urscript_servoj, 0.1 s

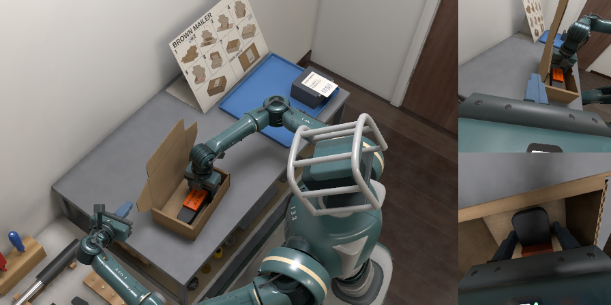R joints 80 21 -86 91 -100 91 -20, 467 -48 15, 1 0 -100, -100 0 -1, 74. L joints 70 45 -54 64 -46 78 -73, 581 192 183, 8 -94 -34, -100 -9 -1, 0. Torso joints 296. Base. Camera -81 859 1666, 27 -53 -80, -88 -47 2
servoj([1.3984, 0.3653, -1.4957, 1.5861, -1.7397, 1.5877, -0.3574]) # right
rq_move(84) # right
servoj([1.2139, 0.7773, -0.9505, 1.1237, -0.8083, 1.3530, -1.2756]) # left
rq_move(255) # left
set_torso([0.296])
set_base([0.000, 0.000, 0.0000])

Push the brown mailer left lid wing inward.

servoj([1.3820, 0.3609, -1.5091, 1.5739, -1.7563, 1.5707, -0.3615]) # right
servoj([1.2005, 0.7858, -0.9814, 1.2368, -0.8102, 1.2548, -1.2264]) # left
set_base([0.000, 0.000, -0.0002])
